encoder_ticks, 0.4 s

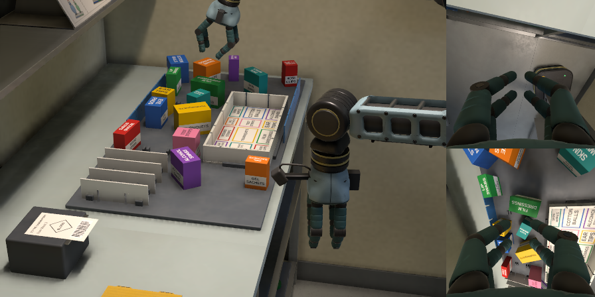R joints 89 59 -91 61 -96 72 24, 602 -502 181, 27 -11 -96, -89 35 -30, 30, tips 19 -23 131, 19 23 131, -19 23 131, -19 -23 131. L joints 85 66 -93 98 -93 83 -65, 478 340 137, 0 0 -100, -12 -99 0, 11, tips 19 14 131, 19 -14 131, -19 -14 131, -19 14 131. Torso joints 681. Base. Camera 735 1348 810, -8 -89 -45, -100 8 0
3057,2724,1012,2740,951,2865,2320,30,19,-23,131,19,23,131,-19,23,131,-19,-23,131,3015,2804,994,3166,989,2993,1312,11,19,14,131,19,-14,131,-19,-14,131,-19,14,131,681,0,0,2048

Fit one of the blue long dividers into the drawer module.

3053,2715,1013,2724,951,2864,2314,30,19,-23,132,19,23,132,-19,23,132,-19,-23,132,3014,2796,994,3157,989,2994,1311,12,19,14,131,19,-14,131,-19,-14,131,-19,14,131,681,8,-6,2051
